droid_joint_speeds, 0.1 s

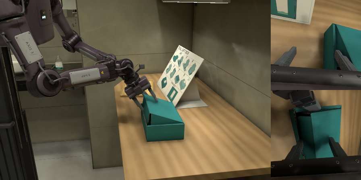R joints 17 6 -50 83 15 -68 -56, 537 15 105, 51 3 -86, 86 4 51, 67. L joints 11 35 -45 91 -5 -39 69, 548 152 77, 66 -14 -74, 5 -97 23, 100. Torso joints 933. Base. Camera 465 -1031 556, 1 94 -34, 100 -2 -3

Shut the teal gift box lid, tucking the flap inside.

[0.00, 0.00, 0.00, 0.00, 0.00, 0.00, 0.00, 0.45, 0.00, 0.00, 0.00, 0.00, 0.00, 0.00, 0.00, 0.09, 0.000, 0.000, 0.000, 0.00]
